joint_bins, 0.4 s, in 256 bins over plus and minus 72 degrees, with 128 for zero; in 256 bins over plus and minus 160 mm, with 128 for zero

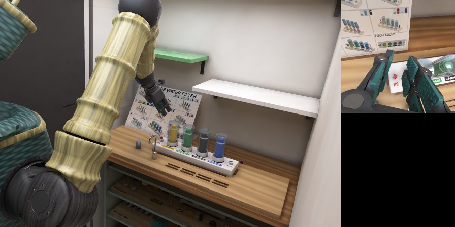R joints 148 2 22 99 -66 -36 94, 866 -94 1049, 57 -21 -79, -46 -88 -10, 27. Torso joints 522. Base. Camera -315 -625 1479, 87 36 -33, 41 -91 9

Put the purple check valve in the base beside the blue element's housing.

136 143 122 131 142 130 152 62 128 128 128 128
